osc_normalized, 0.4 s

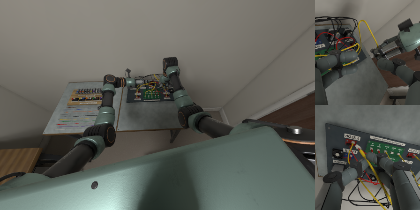R 622 -177 188, 12 7 -99, -12 99 6, 0, tips 0 -6 145, 12 5 146, -12 4 146. L 647 -45 256, 23 -89 -41, -66 -45 61, 29, tips 0 24 129, 12 -23 130, -12 -23 130. Base. Camera 121 -15 812, 50 -11 -86, -22 -98 0

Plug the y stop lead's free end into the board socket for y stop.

[0.001, 0.000, 0.004, 0.000, 0.000, 0.000, 1.00, 0.000, 0.000, 0.000, 0.000, 0.000, 0.000, 0.000, 0.000, 0.000, -0.005, 0.001, 0.000, 0.000, 0.000, 0.000, 0.53, 0.000, 0.000, 0.000, 0.000, 0.000, 0.000, 0.000, 0.000, 0.000, 0.000, 0.000, 0.000]
